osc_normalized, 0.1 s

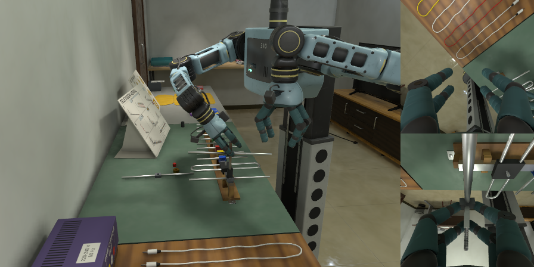R 270 120 175, -61 20 -77, -28 -96 -3, 17, tips 18 -16 129, 19 17 130, -19 5 127, -19 -5 127. L 294 409 313, -2 1 -100, 56 -83 -1, 50, tips 19 33 131, 19 -33 131, -19 -33 131, -19 33 131. Base. Camera 734 1026 579, -34 -88 -33, -93 36 -1

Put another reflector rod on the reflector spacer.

[-0.001, 0.000, -0.063, 0.000, 0.000, 0.000, 0.96, 0.000, 0.000, 0.000, 0.000, 0.000, 0.000, 0.000, 0.000, 0.000, 0.000, 0.000, 0.000, 0.000, 0.000, 0.000, 0.000, 0.000, 0.000, 0.11, 0.000, 0.000, 0.000, 0.000, 0.000, 0.000, 0.000, 0.000, 0.000, 0.000, 0.000, 0.000, 0.000, 0.000, 0.000]
